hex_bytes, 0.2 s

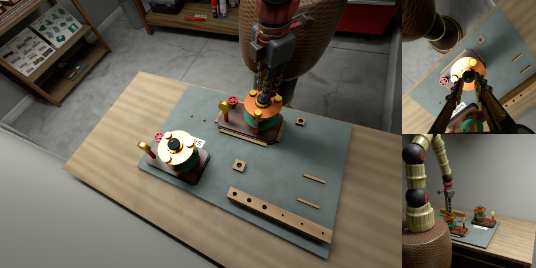R 104 445 387, 0 100 0, 41 0 -91, 26. Base. Camera 668, -16 85 50, 98 19 0

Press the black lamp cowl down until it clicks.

8077FB805800800800FF7800800800
